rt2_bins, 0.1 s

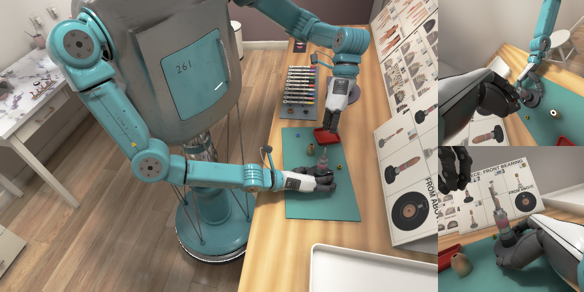R 439 126 21, 1 86 -51, 99 4 10, 67, tips 17 14 125, 22 91 128, 5 101 126. L 425 190 171, 1 0 -100, -43 90 -1, 7, tips 15 -34 124, 24 -54 125, 6 -58 125. Base. Camera 663 -383 719, -56 42 -71, 70 70 -14

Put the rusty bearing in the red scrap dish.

0 128 128 128 128 128 128 116 128 128 128 128 128 128 128 128 128 122 142 114 128 128 128 255 128 128 128 128 128 128 128 128 128 128 128 128
